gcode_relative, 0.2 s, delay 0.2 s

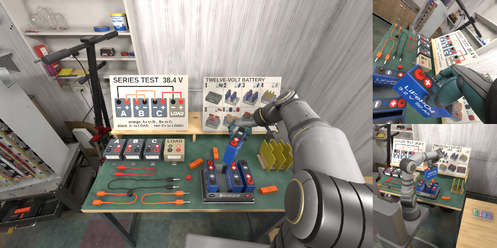R 459 19 266, 1 0 -100, 48 88 1, 30, tips 12 17 104, 17 60 105, 3 60 105. Base. Camera 24 169 689, 75 9 -65, 12 -99 0

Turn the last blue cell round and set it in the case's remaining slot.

G91 G1 X-22.2 Y11.8 Z-14.2 A-0.1 B0.1 C11.8 S15.2
